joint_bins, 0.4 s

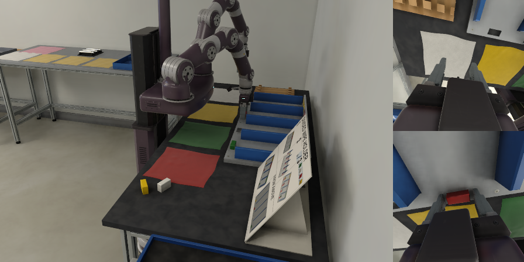R joints -62 69 -4 81 0 34 63, 287 246 872, 0 0 -100, 0 -100 0, 68. L joints 68 22 23 96 0 39 -68, 212 558 1034, 0 1 -100, 0 -100 -1, 58. Torso joints 785. Base. Camera 466 -1407 1567, -23 87 -44, 97 26 0

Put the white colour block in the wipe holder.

128 120 127 132 126 135 130 184 128 128 128 128 128 128 128 159 128 128 128 128
